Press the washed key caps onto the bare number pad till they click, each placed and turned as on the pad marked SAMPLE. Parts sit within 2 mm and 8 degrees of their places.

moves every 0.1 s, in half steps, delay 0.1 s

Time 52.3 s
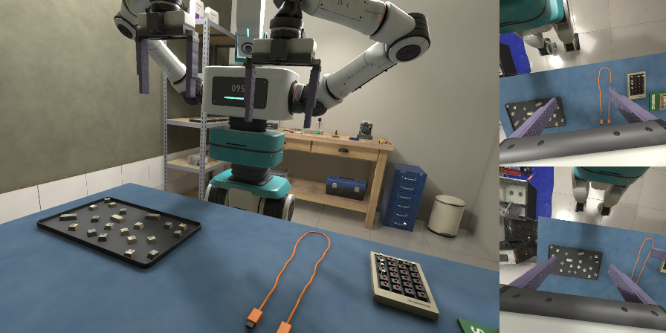C514 R446505411500600500592500462128e401452470 L513517397500600500593500462128e586463413

hold
B500500496
B500500487
B500500474
L498500500 B500500461
B500500450
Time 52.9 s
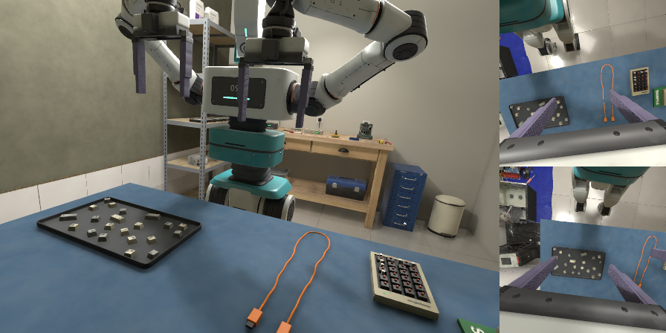C514 R441505414500600500590500457128e400452474 L507517397500600500590500457128e582463409

R498500502 L498500500 B500500441
R498500502 L498500500 B500500433
B500500428
R498500501 B500500425
B500500425
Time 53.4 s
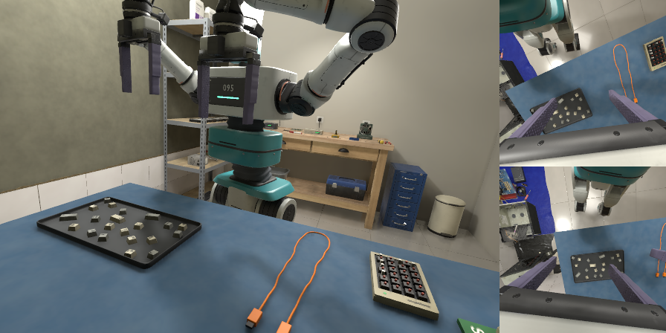C514 R420505432500600500577500436128e395452498 L480517398500600500577500436128e557463393

B500500427
B500500431
B500500438
B500500446
B500500457
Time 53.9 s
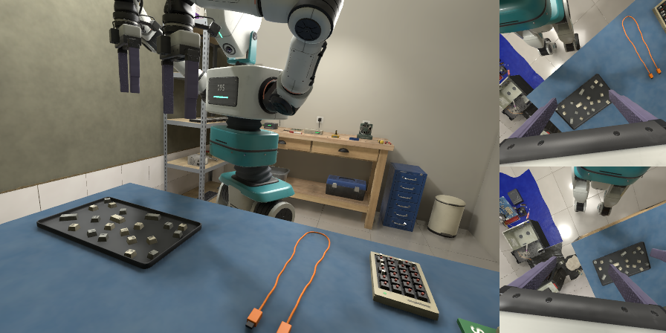C514 R403505455500600500558500419128e396452527 L453517407500600500558500419128e525462382

B500500469
L502500499 B500500481
R500500497
R502500496 L503500497
L502500499
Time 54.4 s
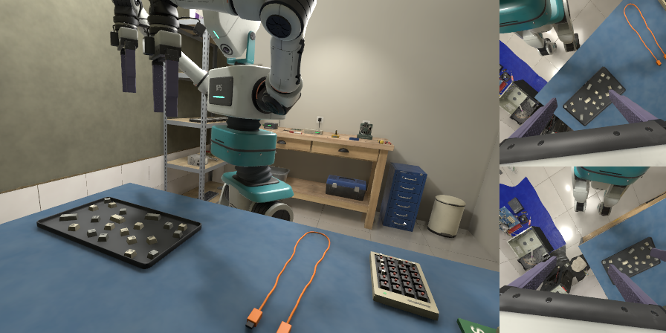C514 R399505463500600500551500414128e399452537 L445517412500600500551500414128e512463380

hold
hold
hold
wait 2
E512499
E537496
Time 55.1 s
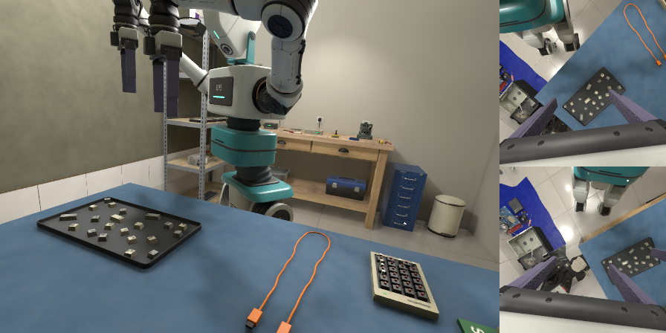C514 R399505463500600500551500414128e399452537 L445517412500600500551500414128e512463380

E571493
E602490
E623488
E627487
E614488
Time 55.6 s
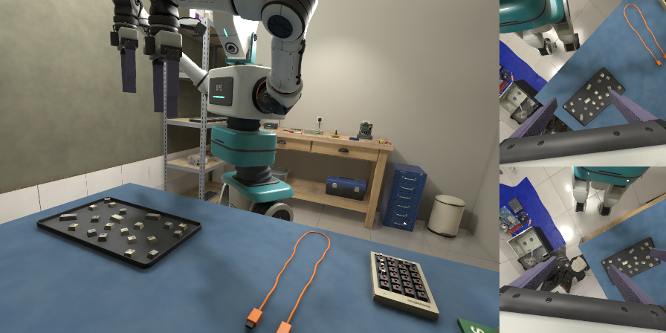C514 R399505463500600500551500414128e399452537 L445517412500600500551500414128e512463380

E586491
hold
hold
hold
hold
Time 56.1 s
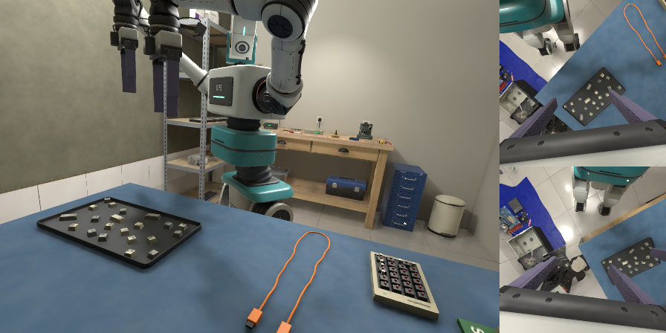C514 R399505463500600500551500414128e399452537 L445517412500600500551500414128e512463380

hold
hold
hold
R497500512 L491500487500492500500
R495500524 L481500472500480500500
R491500541 L467504452500468500500
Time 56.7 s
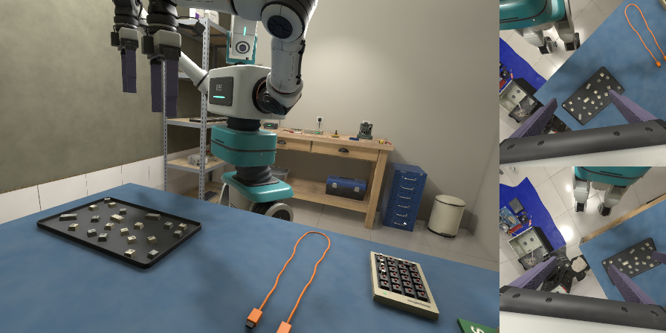C514 R399505464500600500551500414128e399452538 L444517409500600500555500417128e512463380

R487500557 L455508434500458500500
R484500573 L443518417500452500500
R483500583e493506578 L438530406498450500500e461508504
R483500581 L442542411498454500500e461510504
R486500573 L450550426498462502500e464518502
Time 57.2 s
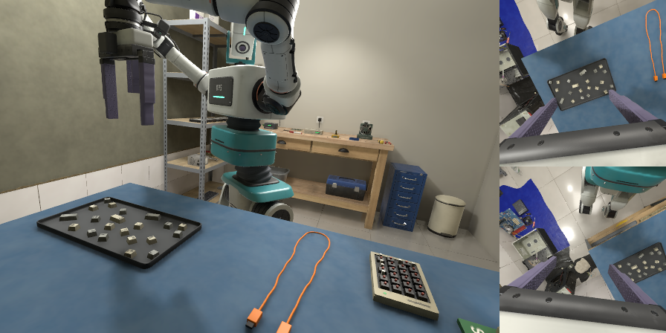C514 R395505482500600499551500414128e396453554 L430522389501600501584499446128e505465381

R489500557 L466552448498474502500e476522497
R491500541 L480546467498486502500e486518496
R495500526 L490532483498494502500
R498500514 L495518493
hold
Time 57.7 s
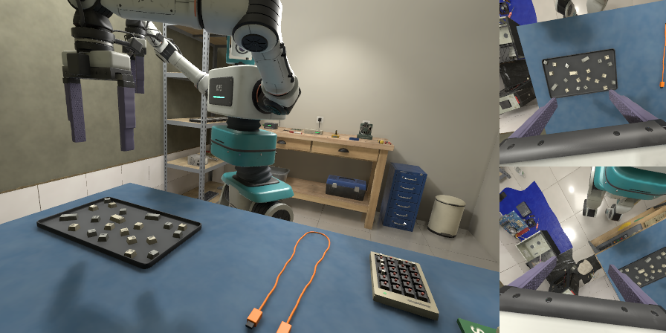C514 R393506494500600499551500414128e396456567 L423533378501600500592499462128e498469380

hold
R500500500
hold
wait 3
E492500
E468500
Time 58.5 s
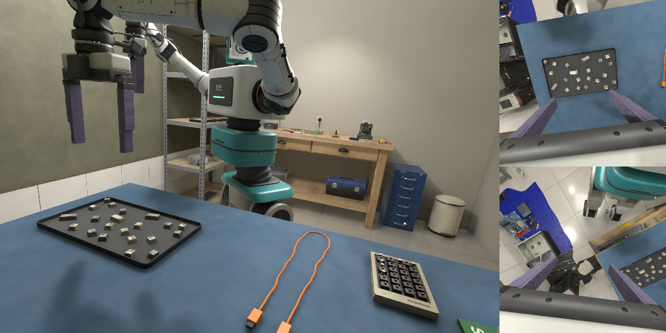C514 R393505495500600500551500414128e396456568 L423533378500600500592500461128e498470380

E435499
E404499
E387498
E388498
E409499
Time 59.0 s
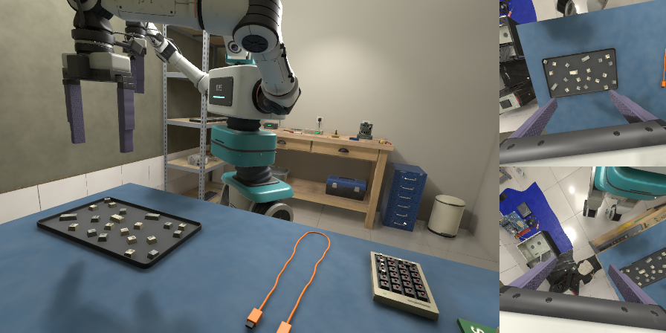C514 R393505495500600500551500414128e396456568 L423533378500600500592500461128e498470380

E443499
hold
hold
hold
hold
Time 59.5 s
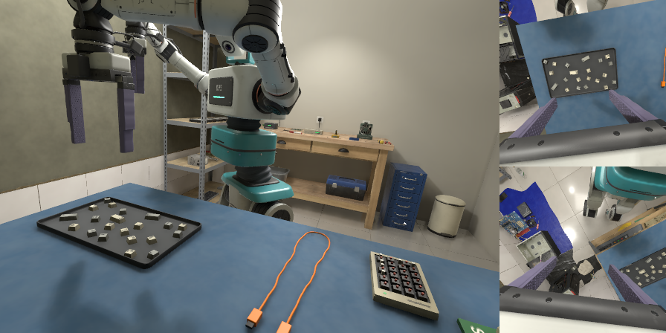C514 R393505495500600500551500414128e396456568 L423533378500600500592500461128e498470380

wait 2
L504490507500510500460
L512482516501522502460
L526486533501538502460
L539502551500550500500
L545532557499558498460e536510486
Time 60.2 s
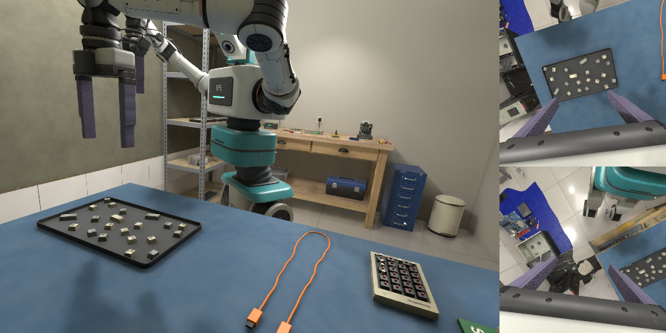C514 R393505495500600500551500414128e396456568 L426531382499600500585501447109e501469379

L544562555501562497460e531520485
L537584547502562499460e523532483
L528594537502560499473e514538484
L521600529502560499500e503542486
L517602523502560499500e498540489
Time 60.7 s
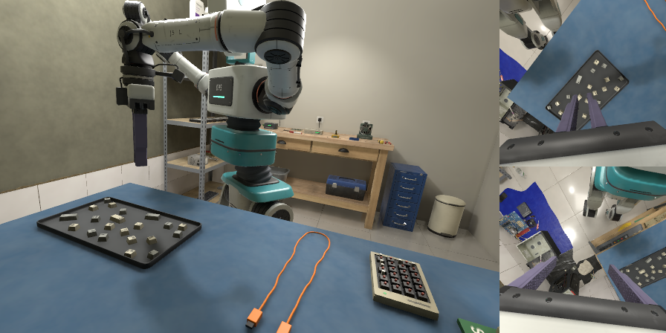C514 R393505495500600500551500414128e396456568 L436548396500600500542500409022e509476375

L512596516500554500500e495536492
L509584511500544500500e491534494
L506568506500530500500e492526495
L502550503501518502500
L501530502501508502500
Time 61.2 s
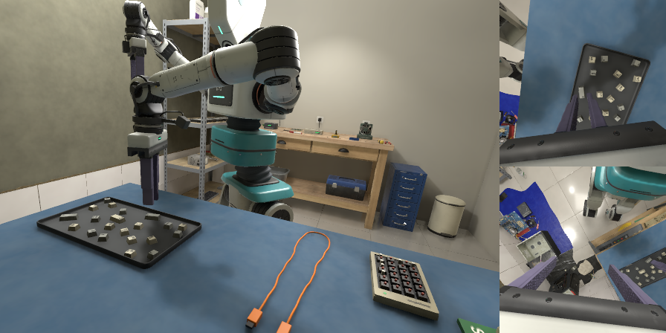C514 R393505495500600500551500414128e396456568 L440572400500600500498500400022e507485373

L501516502500502500500
L500506500
hold
hold
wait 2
L500508500
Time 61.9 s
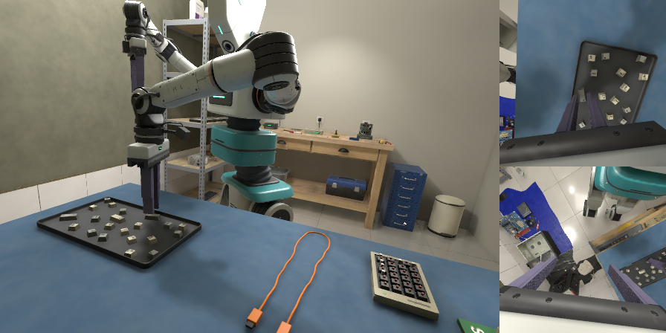C514 R393505495500600500551500414128e396456568 L440577400500600500495500400022e506487373

L500518500
L500522500
L500520500
L500512500
L500506500500500500493
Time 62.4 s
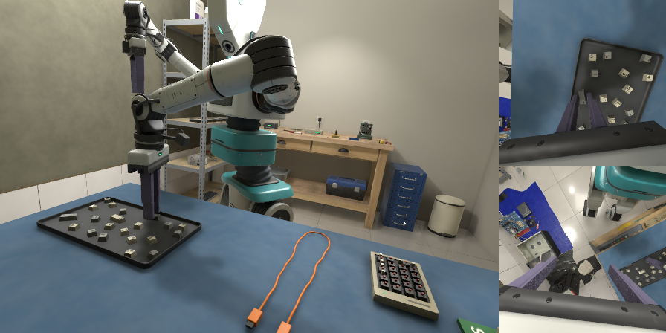C514 R393505495500600500551500414128e396456568 L440581400500600500495500400022e505489373

hold
hold
hold
hold
hold
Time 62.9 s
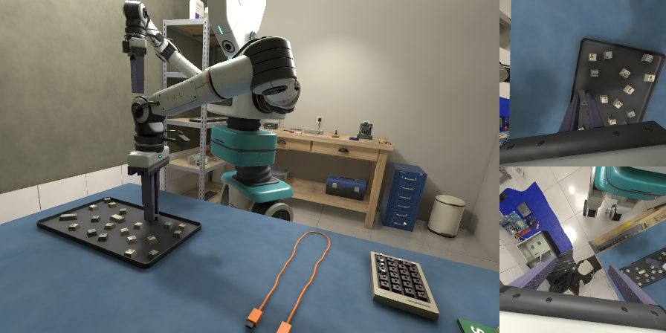C514 R393505495500600500551500414128e396456568 L440582400500600500495500400016e505489373

L500500500500500500492
L500500500500500500492
L500496500500500500492
L500480500
L502464499
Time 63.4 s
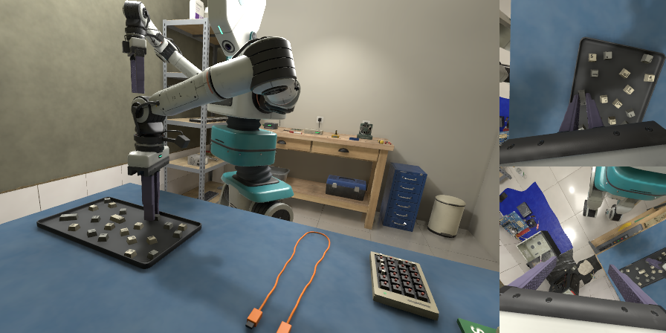C514 R393505495500600500551500414128e396456568 L440581400500600500495500400015e505489373

L519466493500494500500
L543478485500488500500
L569484478500480500500e578498493
L588484470500474500500e604506496
L601486465500472500500e616518504
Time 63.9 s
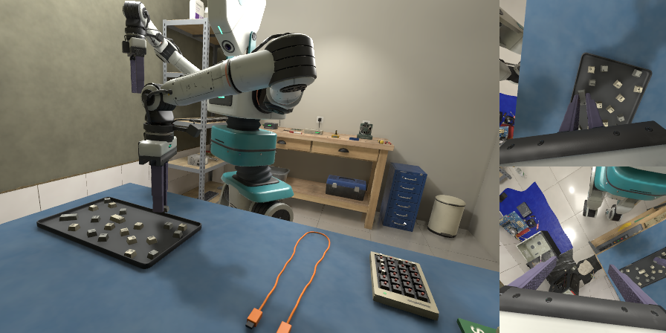C514 R393506495500600500551500414128e396456568 L448574397499600500504500400015e517487372

L607490463501470497500
L610492464501468497500
L611494463501468497500
L610494461501468497500
L613496462501468497500
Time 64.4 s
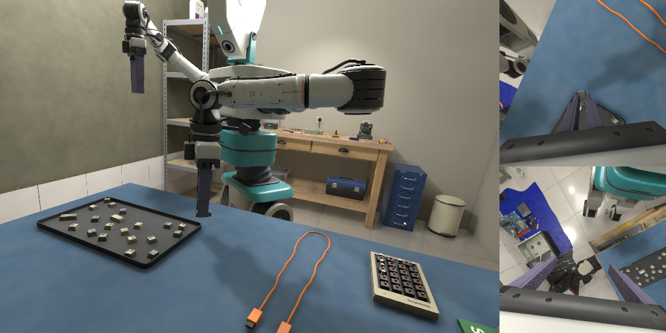C514 R393505495500600500551500414128e396456568 L477571387498600500532501405015e552498378

L612496460498468497500
L610498461498468497500e585560581
L610498461501468497500e572554584
L613500462501468497500e564522583
L615502461500468496500e557486575
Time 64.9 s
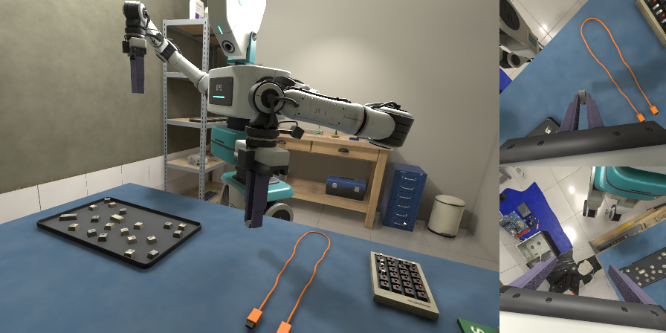C514 R393505495500600500551500414128e396456568 L507570377498600501559501419015e579515399

L612500460498468497500
L612500460499468498500e541482569
L612502460499468498500e533476560
L612504460499468498500e522490550
L610506461499470498500e514502541
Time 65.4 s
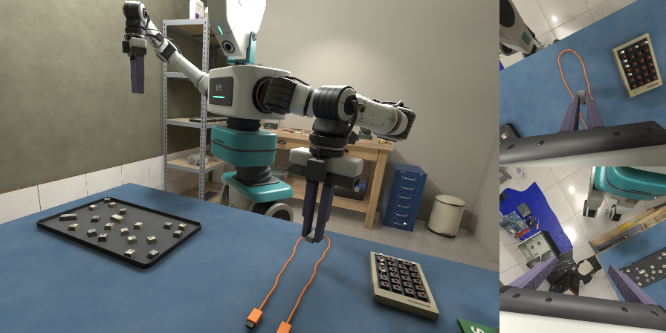C514 R393505495500600500551500414128e396456568 L537571367499600501580501441015e591511419

L603508465499474498500e509502530
L591508468499478498500
L571508474499484498500
L552506481499490498500
L531506490
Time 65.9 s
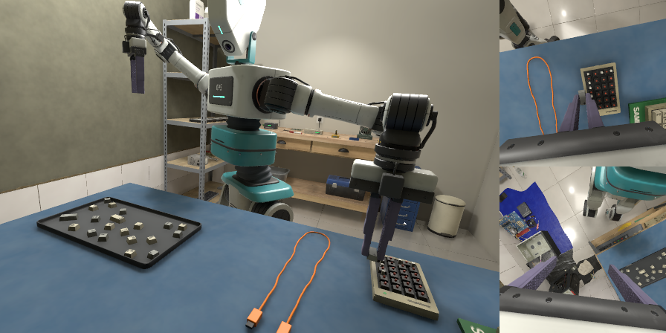C514 R393505495500600500551500414128e396456568 L563572358499600500592501460015e594511426

L516504495
L505502497
L502500499
hold
L500500500
hold
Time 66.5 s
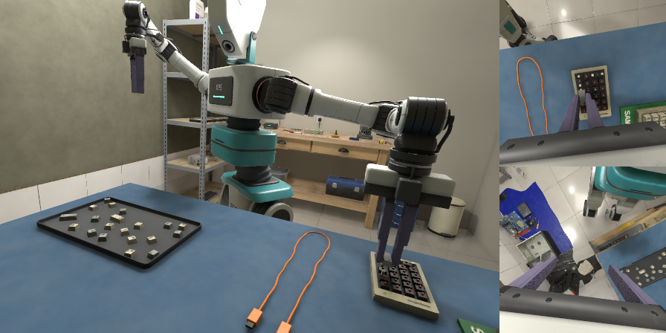C514 R393505495500600500551500414128e396456568 L568573357500600500593500462015e594511427

hold
L498510501
L495520503
L497520502
L498514501500500500510
L500506500500500500504
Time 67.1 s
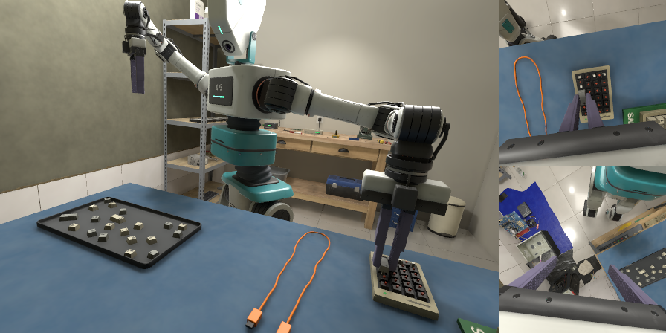C514 R393505495500600500551500414128e396456568 L567577357500600500593500462015e594511427

L500502500
hold
hold
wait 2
L501494502
L502490503500498500487
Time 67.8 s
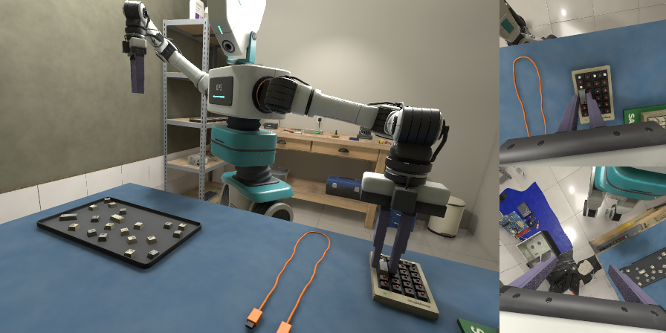C514 R393505495500600500551500414128e396456568 L567577357500600500593500462019e594512427

L502492503
hold
hold
hold
L500506500e498508497
L500512500
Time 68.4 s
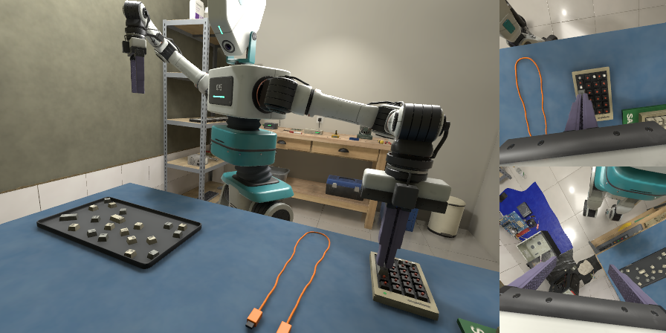C514 R393505495500600500551500414128e396456568 L568576357500600500593500463003e594511428

L500514500
L500518500
L500522500
L500526500
hold
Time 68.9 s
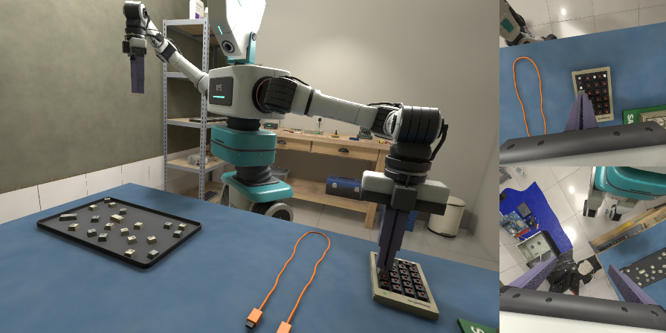C514 R393505495500600500551500414128e396456568 L568577357500600499593500463003e594512428

hold
R501498494 L500508500
L496490500503502501519
L477482505500504500500
L454478510500506500500e497502492
L429480514500510500500
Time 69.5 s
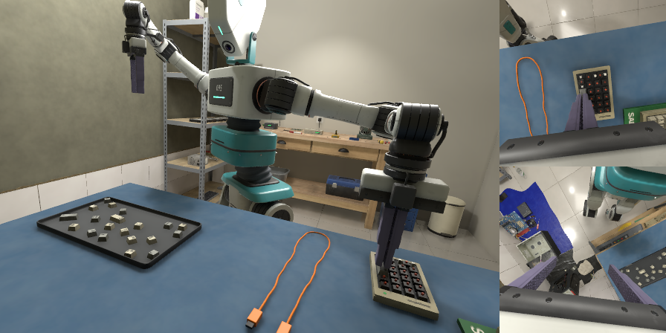C514 R393505495500600500551500414128e396457568 L566575358500600500592500461003e594511427

L406482517500512500500
L394484520500514500500
L386486522501516502500e477500446
L383490524501518502500
L382492523501516502500
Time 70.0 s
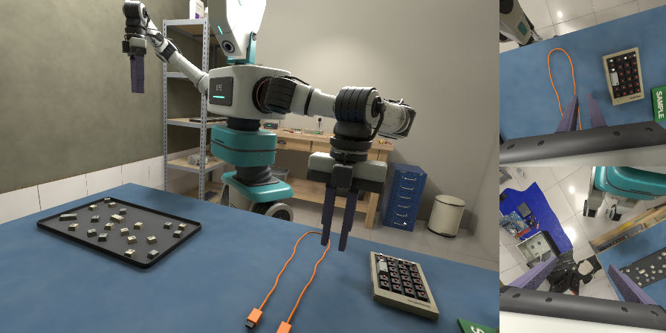C514 R393505495500600500551500414128e396456568 L540570363500600500587500451022e591511418

L382492523501516502500
L383494524501516502500e448488422
L383496524501516502500e437486419
L384496522501516502500
L384498522501518502500
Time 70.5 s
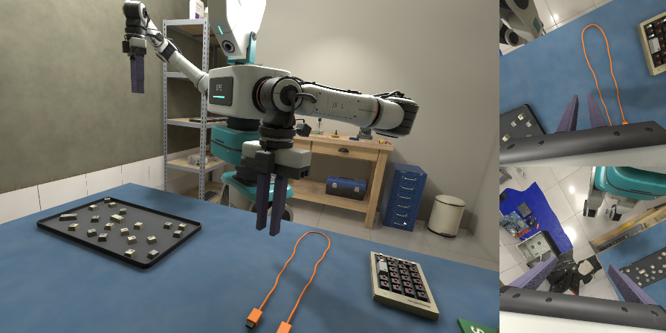C514 R393505495500600500551500414128e396456568 L508568369500600500578500438022e578507396

L382498523501518502500
L382500523500516500500
L382500523498516501500
L382502523499516503500
L383502524501516502500e384470467
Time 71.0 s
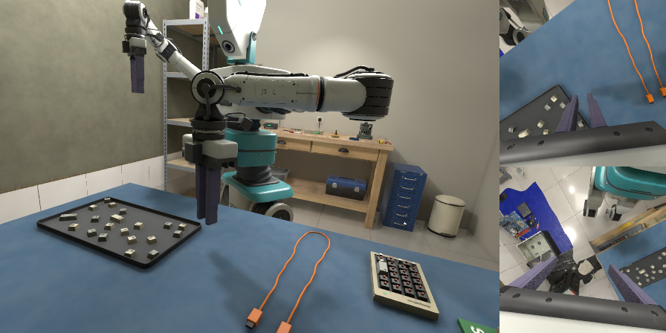C514 R393505495500600500551500414128e396456568 L476568375501600500567499426022e550498377

L382502523501516502500e383474477
L382502520499516503500e384480488
L384506522499516503500
L382506523499518503500
L381508521499518503500
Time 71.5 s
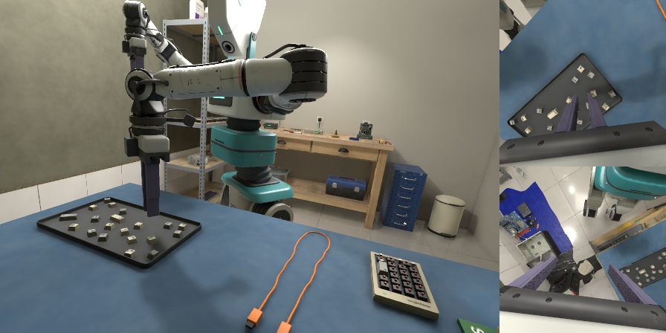C514 R393505495500600500551500414128e396457568 L444569382501600500556499417022e517492371

L384510522499516503500
L384510522499516503500
L385512521499516503500
L391516519499514503500e396512552
L404518516499512503500
